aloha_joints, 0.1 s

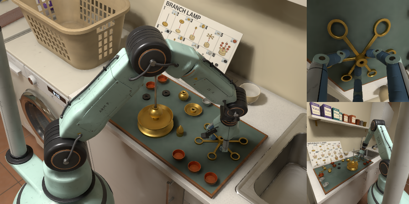R joints 34 31 100 23 43 -92, 453 -249 35, 15 14 -98, 73 65 21, 42, tips 0 -29 147, 25 14 147, -25 15 147. Torso joints 291. Base. Camera -315 -627 1014, 53 49 -69, 68 -73 0
[0.590, 0.543, 1.738, 0.400, 0.756, -1.604, 0.29, 0.000, -0.029, 0.147, 0.025, 0.014, 0.147, -0.025, 0.015, 0.147, 0.291, 0.000, 0.000, 0.000]

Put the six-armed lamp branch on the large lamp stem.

[0.590, 0.542, 1.738, 0.400, 0.756, -1.604, 0.16, 0.000, -0.016, 0.147, 0.015, 0.008, 0.147, -0.014, 0.008, 0.147, 0.291, 0.000, 0.000, 0.000]
